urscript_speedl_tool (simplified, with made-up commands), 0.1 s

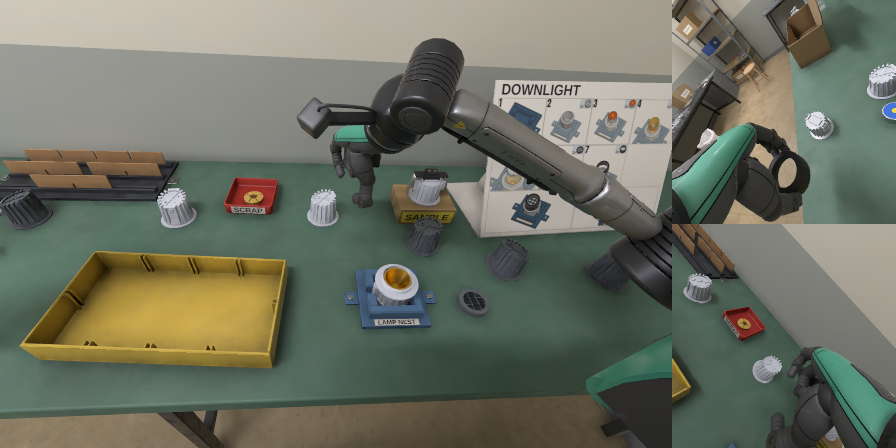R 36 284 380, 0 100 3, -36 -3 93, 32, tips 16 14 108, 16 79 109, 6 44 74, -10 40 66, -22 39 60. L -469 285 157, 0 100 0, 92 0 40, 50, tips 14 -13 124, 24 -78 126, 6 -79 125, -10 -43 56, -22 -42 51. Base. Camera 1285, 4 69 73, 100 -6 0

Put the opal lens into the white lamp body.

right: speedl(in_tool([0.000, 0.000, 0.000, 0.00, 0.00, 0.00]), a=5)
right: rq_move(169)
right: set_thumb([0.000, 0.000, 0.000])
right: set_index([0.000, 0.000, 0.000])
right: set_middle([0.000, 0.000, 0.000])
right: set_ring([0.000, 0.000, 0.000])
right: set_little([0.000, 0.000, 0.000])
left: speedl(in_tool([0.000, 0.000, 0.000, 0.00, 0.00, 0.00]), a=5)
left: rq_move(161)
left: set_thumb([0.000, 0.000, 0.000])
left: set_index([0.000, 0.000, 0.000])
left: set_middle([0.000, 0.000, 0.000])
left: set_ring([0.000, 0.000, 0.000])
left: set_little([0.000, 0.000, 0.000])
set_base([-0.098, -0.132, -0.25])
